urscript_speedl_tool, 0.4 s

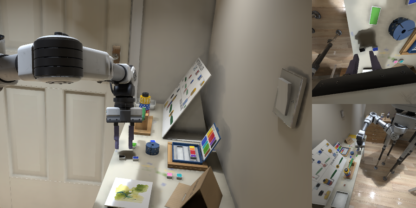R -68 417 841, 7 95 -31, 98 -1 20, 32. Base. Camera 464, 3 31 95, 100 -9 0

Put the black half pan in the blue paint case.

speedl(in_tool([0.000, -0.002, 0.003, 0.00, 0.00, 0.00]), a=5)
rq_move(181)
set_base([0.000, 0.000, 0.000])
